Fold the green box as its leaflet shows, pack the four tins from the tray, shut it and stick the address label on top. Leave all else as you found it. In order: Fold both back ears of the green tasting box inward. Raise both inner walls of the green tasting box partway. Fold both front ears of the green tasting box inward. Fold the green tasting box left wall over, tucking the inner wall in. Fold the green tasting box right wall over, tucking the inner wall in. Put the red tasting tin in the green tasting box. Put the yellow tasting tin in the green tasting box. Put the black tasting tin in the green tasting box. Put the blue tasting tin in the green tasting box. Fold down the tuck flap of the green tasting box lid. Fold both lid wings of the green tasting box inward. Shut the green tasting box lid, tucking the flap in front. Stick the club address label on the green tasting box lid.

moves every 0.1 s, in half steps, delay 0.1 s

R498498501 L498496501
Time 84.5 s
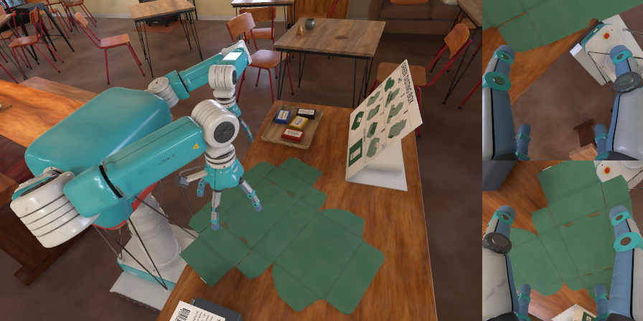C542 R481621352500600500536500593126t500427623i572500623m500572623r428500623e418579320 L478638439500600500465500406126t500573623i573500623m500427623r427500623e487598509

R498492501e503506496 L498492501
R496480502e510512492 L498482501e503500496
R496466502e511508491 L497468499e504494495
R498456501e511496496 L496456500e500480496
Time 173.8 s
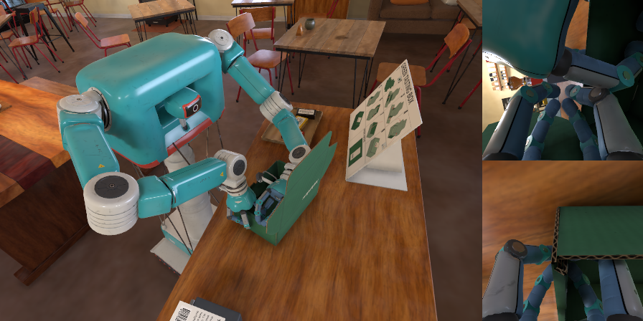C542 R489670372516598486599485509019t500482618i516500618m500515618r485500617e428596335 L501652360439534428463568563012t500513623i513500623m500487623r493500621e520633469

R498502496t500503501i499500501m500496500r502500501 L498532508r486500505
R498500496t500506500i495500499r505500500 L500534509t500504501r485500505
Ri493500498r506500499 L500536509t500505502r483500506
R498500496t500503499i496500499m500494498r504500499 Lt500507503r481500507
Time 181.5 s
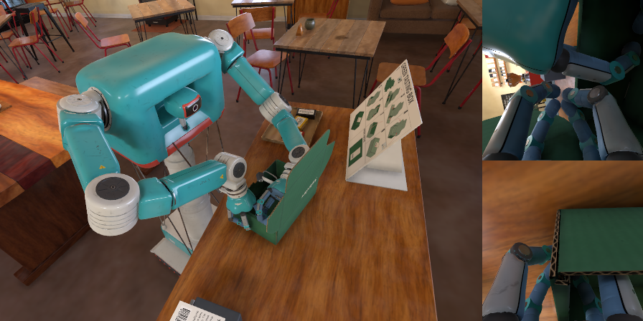C542 R489672372516598486599485509015t500486621i515500620m500514621r487500620e428597335 L503654362441533427460567562008t500508621i513500623m500487623r494500620e520635472

Rr501503500 L506538511t500510504r483500507
Rr501503500 L506538511t500511505r482500507
Rr501503500 L506538511t500512505r480500507
Rr501503500 Lt500513505r479500508
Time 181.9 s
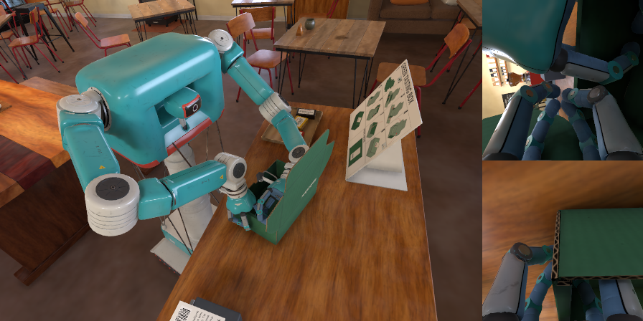C542 R489672372516598486599485509015t500486621i515500620m500514621r487500620e428598335 L503654362441533426460567562008t500508621i513500623m500487623r494500620e520636472

Rm500493497r501503500 Lt500514506r477500508
Rr501503500 Lt500515506r476500508
Rr501503499 Lt500517506i501500500m500499500r474500508
Rm500497499r500501500 L507514512t500528505i509500500m500491500r463500506e513496511
R499500494i501500500m500501500 L507474517508500498500t500539503i517500500m500482500r451500503
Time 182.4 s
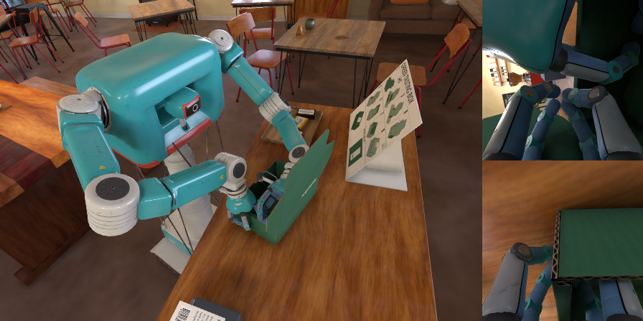C542 R489672372516598486599485509015t500486621i515500620m500514621r487500620e428598335 L503654362441532426460568562008t500508621i513500623m500487623r494500620e520636472

R501500493t500498500i502500500m500502500r498500500 L507454537512498493500t500546500i524500500m500476500r442500497
R503498494t500497500i503500500m500503500r497500500 L506456568518498488500t500541495i527500500m500473500r447500489
R505476497t500495500i504500500m500504500r496500500 L501464593525498486500t500534493i529500500m500472500r459500485
R504444498t500493501i507500501m500509500r492500501 L497468602526498485500t500525496r484500494
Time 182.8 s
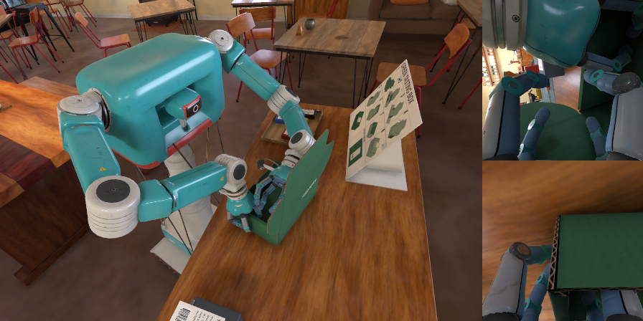C542 R489673371515598486599486509019t500484621i517500620m500516622r485500620e428598335 L505647370444542428462564567069t500547622i535500623m500464623r439500621e529631481

R499428503t500492501i506500502m500508501r492500502 L507474599524496485500t500498502r511500505
R499424503t500494501i505500502r493500502 L517484596524496485500t500488505r518500507
R491422500505500504500t500496501i504500502r495500501 L524496594525498484500t500488504r518500506
R478418501510500510500m500502501r497500501e483450489 L531502593525498484500e529456564
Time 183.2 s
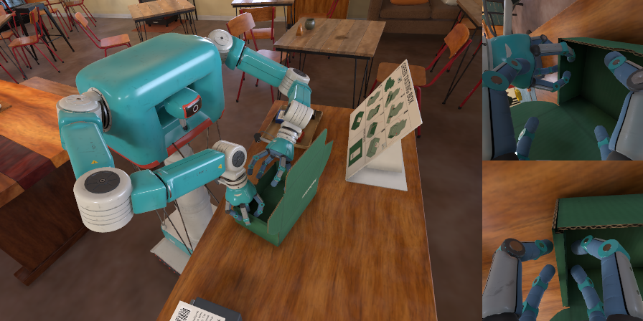C542 R490659371516598486599486509035t500475622i523500621m500524622r477500622e427590334 L506642393452561437466554577104t500562622i555500623m500445623r433500620e540622497

R453430501512498514500t500499501i502500501e469454485 L532506592524498485500t500497500m500499500e523458567
R426448502512498514500 L532506592524498485500
R408458498513498516500 L532506594525496484500
R405462498513498516500r499500500 L532506592524496485500
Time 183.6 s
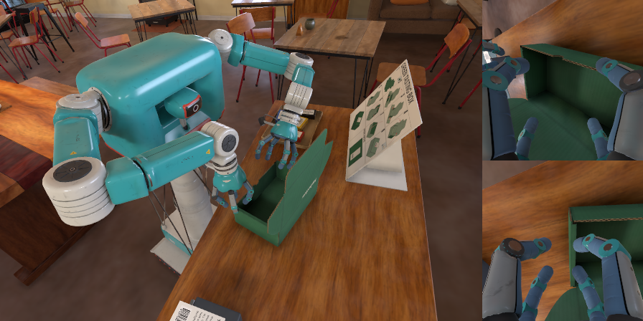C542 R480644371507600494599494508039t500474623i526500623m500526623r474500623e420581330 L514644413462577449471543586098t500556623i556500623m500445623r444500623e546613511

R406460499511500517500 L535508593524496485500
R407460501511500517500 L532506592524498485500
R429470500509498511500 L532506592525498484500
R468486500 L532508592525496484500
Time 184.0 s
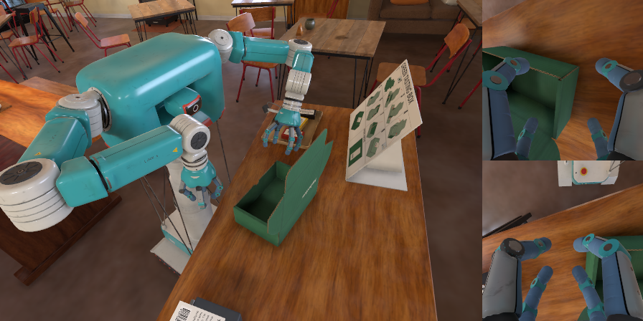C542 R459636371495600504599505509039t500474623i526500623m500526623r473500623e404576325 L522647434473589462472530591098t500556623i556500623m500444623r444500623e547605525

R496496500501500502500 L533508594525496484500
L533508594525496484500
L531508590524496485500
L531508590524496485500
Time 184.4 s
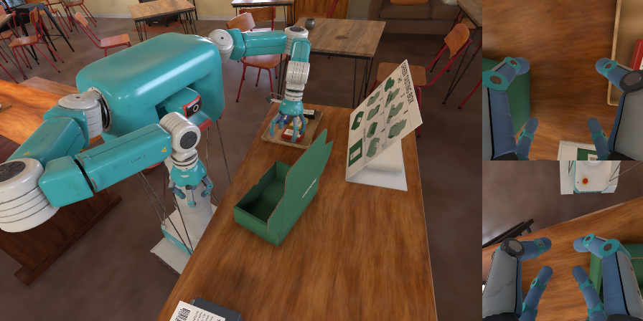C542 R455635371493600506599506510039t500474623i526500623m500526623r473500623e401575325 L529649455486597480472516595098t500556623i556500623m500444623r444500623e545597538

L535508593525496484500
L534508591525496484500
L523504567518498488500
R498498501 L508500532
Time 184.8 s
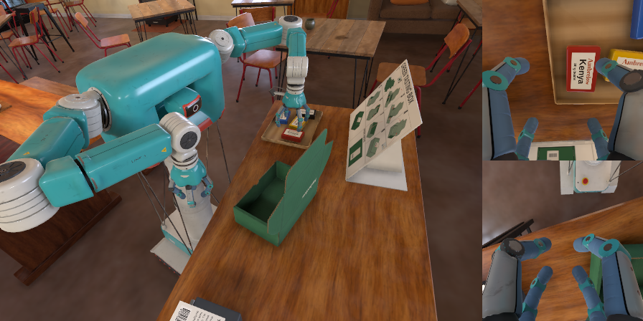C542 R455635371493600506599506510039t500474623i526500623m500526623r473500623e401575325 L537651475498600497470502595098t500556623i556500623m500444623r444500623e540590548

hold
hold
L499498498
hold
hold
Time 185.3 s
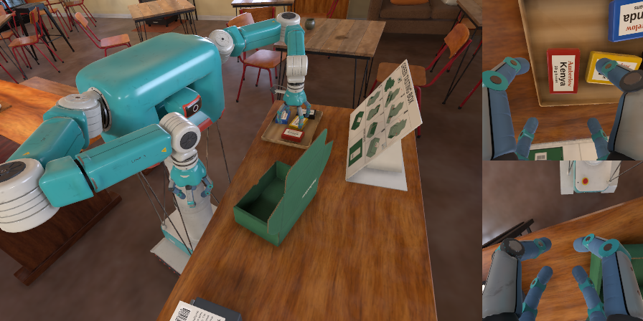C542 R455635371493600505599506510039t500474623i526500623m500526623r473500623e401575325 L538652479500600501470499595098t500556623i556500623m500444623r444500623e539588551

R496498502
hold
R496496502
hold
hold
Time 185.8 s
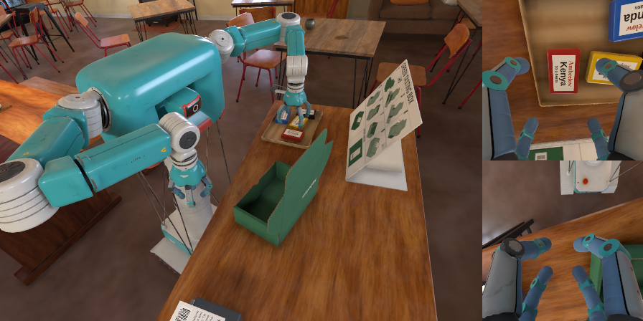C542 R454635371493600505599506510039t500474623i526500623m500526623r473500623e401575325 L538652479500600501470499595098t500556623i556500623m500444623r444500623e539588550

L499540503
L497578504e502536492
L497576504
L499554503
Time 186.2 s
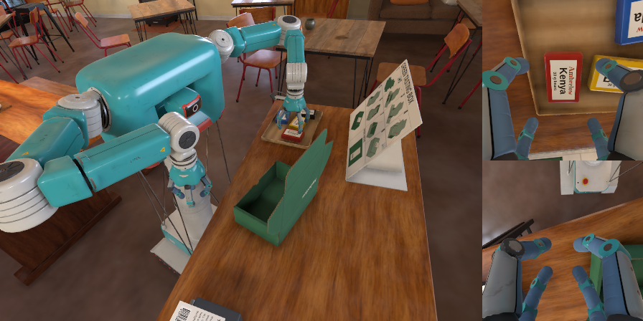C542 R454634371493600505599506510039t500474623i526500623m500526623r473500623e401575325 L538660479500600501470499595098t500556623i556500623m500444623r444500623e540593550

L496536502
L498524501
L500512500
hold
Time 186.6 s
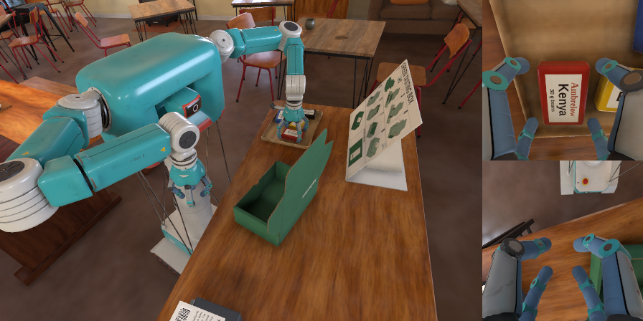C542 R454634371493600505599506510039t500474623i526500623m500526623r473500623e401575325 L538670480500600501470499595098t500556623i556500623m500444623r444500623e540598549

hold
hold
Lt500493500i491500500m500508500r509500500
Lt500489500i488500500m500511500r513500500
Li488500500m500511500r512500500
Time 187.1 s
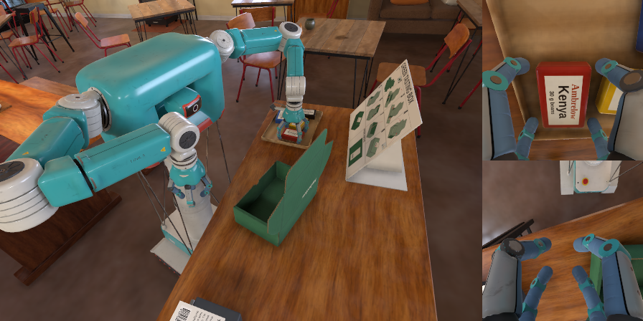C542 R454635371493600505599506510039t500474623i526500623m500526623r473500623e401575325 L538670480500600501470499595095t500554623i554500623m500446623r446500623e540598549

Lt500494500i495500500m500510500r505500500
Lt500505501i497500500m500503500r503500500
Lt500499500i489500499m500510499r512500499
Lt500492499i481500497m500518497r520500497
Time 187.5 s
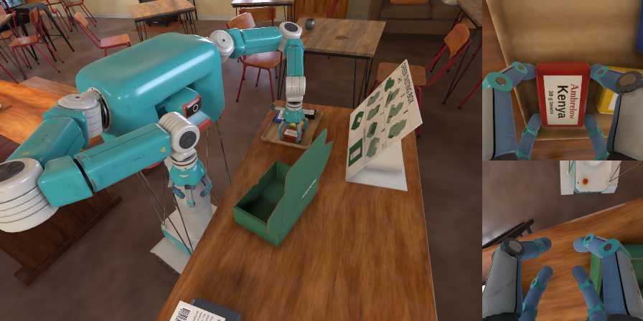C542 R454635371493600505599506510039t500474623i526500623m500526623r473500623e401575325 L538670480500600501470499595081t500548623i546500623m500454624r454500623e540598549

Lt500488499i479500496m500521496r523500496
L498490501i481500497
L498474501i482500497
L500448500
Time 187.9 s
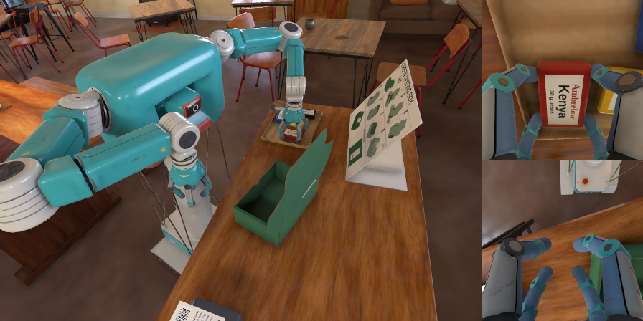C542 R454635371493600505599506510039t500474623i526500623m500526623r473500623e401575325 L538670480500600501470499595078t500547623i542500623m500456623r455500623e540598549

L500418500
L496410489
L490424469501504502500
L481450444501506502500
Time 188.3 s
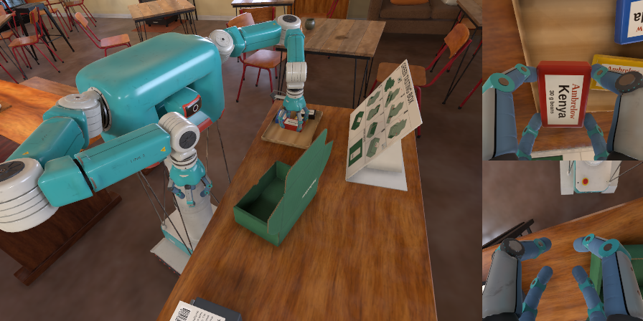C542 R454634371493600505599506510039t500474623i526500623m500526623r473500623e401575325 L538655479500600501470500595078t500547623i542500623m500456623r455500623e540590550

L472476420500504500500
L467492406500504500500
L465496400500504500500
L464496401500506500500
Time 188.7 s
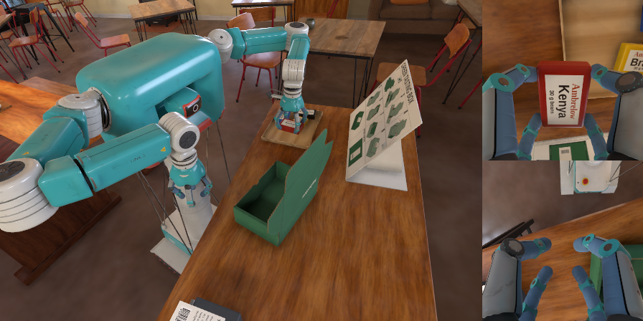C542 R454635371493600505599506510039t500474623i526500623m500526623r473500623e401575325 L533649463500600501474499596078t500547623i542500623m500456623r455500623e546595533

L465496403500506500500e509516388
L466494405499504498500
L465494403499504498500
L465496403500506500500m499520497
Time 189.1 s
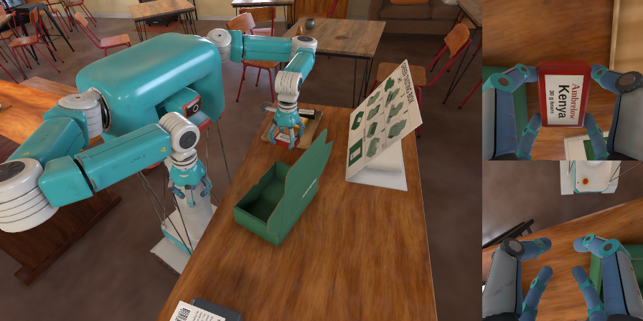C542 R454635371493600505599506510039t500474623i526500623m500526623r473500623e401575325 L525648441500600501477499597078t500547623i542500623m500456623r455500623e549599508

L465494403498506501500m499520497
L466494405498504501500m498520497
L466494405499504498500m498520497
L466496405499506498500m498520496
